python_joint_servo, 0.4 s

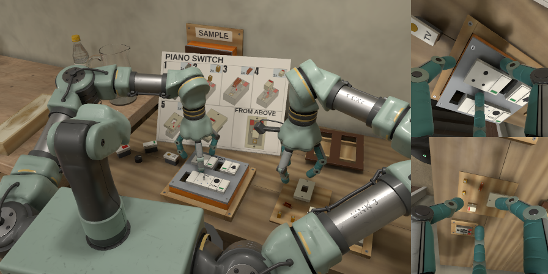R joints 136 57 -112 119 -100 115 -130, 377 -292 139, 0 0 -100, 86 -51 0, 56, tips 0 -36 146, 31 18 147, -31 18 146. L joints 110 10 -98 91 -101 100 8, 470 -27 62, 0 -4 -100, 76 -65 3, 77, tips 0 44 146, 43 -24 147, -40 -23 146. Torso joints 188. Base. Camera -273 -247 707, 78 21 -59, 23 -97 -4
right.servo_j([2.369, 0.999, -1.963, 2.071, -1.746, 2.014, -2.268])
right.gripper.move(0.056)
right.move_thumb(0.000, -0.036, 0.146)
right.move_index(0.031, 0.018, 0.147)
right.move_middle(-0.031, 0.018, 0.146)
left.servo_j([1.918, 0.175, -1.715, 1.592, -1.760, 1.740, 0.133])
left.gripper.move(0.077)
left.move_thumb(0.000, 0.044, 0.146)
left.move_index(0.043, -0.024, 0.147)
left.move_middle(-0.040, -0.023, 0.146)
torso.move(0.188)
base.move(0.000, 0.000, 0.000)

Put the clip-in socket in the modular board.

right.move_index(0.031, 0.018, 0.146)
right.move_middle(-0.032, 0.017, 0.146)
left.servo_j([1.916, 0.176, -1.715, 1.594, -1.762, 1.737, 0.135])
left.gripper.move(0.070)
left.move_thumb(0.000, 0.044, 0.147)
left.move_index(0.037, -0.022, 0.147)
left.move_middle(-0.035, -0.021, 0.146)
